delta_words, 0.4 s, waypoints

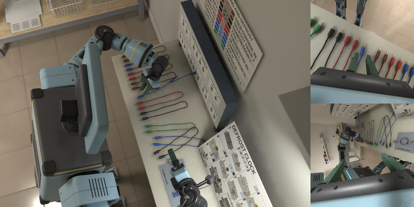R 57 1236 325, -23 55 81, 38 81 -45, 110. L -93 1565 804, -43 87 -25, -50 0 86, 23. Base. Camera 1623, -2 91 42, 100 2 0

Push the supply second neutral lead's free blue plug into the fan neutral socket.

R right 0 tipaway 0 L left 6 down 3 near 2 cw 5 B500500500
